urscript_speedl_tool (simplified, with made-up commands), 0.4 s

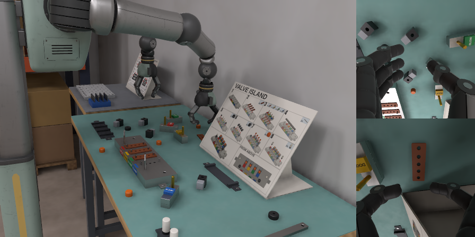R 125 462 1304, -2 100 -1, 94 2 34, 39, tips 0 -29 129, 23 101 130, 0 27 131, -23 101 130. L -129 380 1454, 0 100 0, 96 0 27, 35, tips 0 27 145, 23 -26 147, 0 -25 147, -23 -26 147. Base. Camera 534, 1 32 95, 100 -4 0

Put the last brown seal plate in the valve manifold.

right: speedl(in_tool([0.010, 0.023, 0.066, -0.03, 0.00, 0.12]), a=5)
right: rq_move(176)
right: set_thumb([0.000, 0.000, 0.000])
right: set_index([0.000, 0.000, 0.000])
right: set_middle([0.000, 0.000, 0.000])
right: set_ring([0.000, 0.000, 0.000])
left: speedl(in_tool([0.000, 0.000, 0.000, 0.00, 0.00, 0.00]), a=5)
left: rq_move(184)
left: set_thumb([0.000, 0.000, 0.000])
left: set_index([0.000, 0.000, 0.000])
left: set_middle([0.000, 0.000, 0.000])
left: set_ring([0.000, 0.000, 0.000])
set_base([0.000, 0.000, 0.000])
